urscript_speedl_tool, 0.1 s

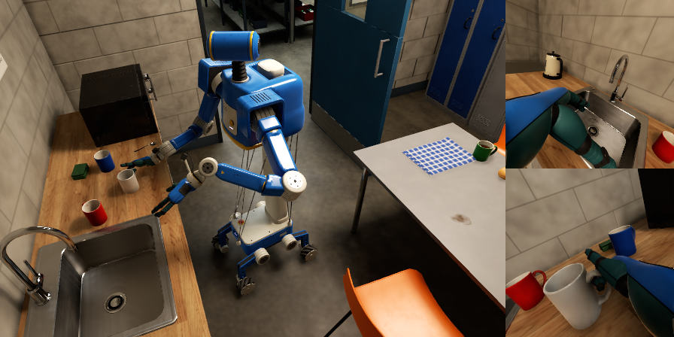R -668 1078 1215, -34 42 -84, -93 0 38, 0, tips 65 96 80, 22 50 72, 5 64 97. L -405 900 881, -78 59 19, 24 0 97, 96, tips 15 12 123, 21 -106 124, 4 -106 125. Base. Camera 2034, -4 65 76, 100 7 0

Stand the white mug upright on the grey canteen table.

speedl(in_tool([-0.002, 0.010, 0.009, 0.00, 0.00, 0.00]), a=5) # right
rq_move(255) # right
set_thumb([0.000, 0.000, 0.000]) # right
set_index([0.000, -0.003, -0.015]) # right
set_middle([0.000, -0.015, -0.015]) # right
speedl(in_tool([0.000, 0.000, 0.000, 0.00, 0.00, 0.00]), a=5) # left
rq_move(0) # left
set_thumb([0.000, 0.000, 0.000]) # left
set_index([0.000, 0.000, 0.000]) # left
set_middle([0.000, 0.000, 0.000]) # left
set_base([0.000, 0.000, 0.00])
